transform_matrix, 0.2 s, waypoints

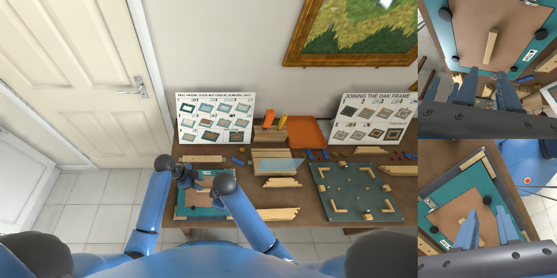R 316 -49 109, 0 0 -100, -94 34 0, 31. L 399 37 118, 0 -54 -84, 100 0 0, 31. Base. Head 0 55. Camera 102 0 888, 57 0 -82, 0 -100 0
right matrix: -0.343 -0.939 0.001 0.316 -0.939 0.343 0.000 -0.049 0.000 -0.001 -1.000 0.109; gripper: 0.031
left matrix: -0.001 1.000 -0.001 0.399 0.839 0.000 -0.544 0.037 -0.544 -0.002 -0.839 0.118; gripper: 0.031
base: 0.000 0.000 0.000
head: -0.001 0.959

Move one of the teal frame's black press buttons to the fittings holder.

right matrix: -0.343 -0.939 0.003 0.316 -0.939 0.343 -0.002 -0.049 0.000 -0.004 -1.000 0.093
left matrix: -0.011 1.000 0.002 0.399 0.841 0.010 -0.541 0.037 -0.541 -0.005 -0.841 0.102
base: -0.001 0.001 0.000
head: -0.004 0.960
